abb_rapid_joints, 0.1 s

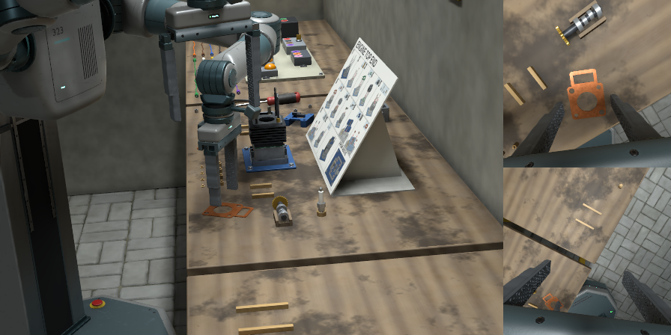R joints 117 35 -106 52 -73 103 -124, 732 -405 348, 0 1 -100, -64 -77 0, 128. L joints 84 4 -92 90 -96 88 -90, 560 -94 44, -1 0 -100, 9 -100 0, 83. Torso joints 654. Base. Camera 1372 -1529 734, -43 83 -36, 90 44 -6
T_ROB_R: MoveAbsJ [116.6,35.3,-106.1,51.9,-72.7,102.7,-124.4], vmax, fine, tool0;
T_ROB_R: g_MoveTo 128.0;
T_ROB_L: MoveAbsJ [83.8,4.4,-91.6,89.6,-96.1,88.0,-89.6], vmax, fine, tool0;
T_ROB_L: g_MoveTo 83.1;
Set_torso [654.1];
Set_base [0.0,0.0,0.0];

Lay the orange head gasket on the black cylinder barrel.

T_ROB_L: MoveAbsJ [83.4,4.3,-91.8,89.5,-96.6,87.6,-89.8], vmax, fine, tool0;
Set_base [0.2,0.0,0.0];
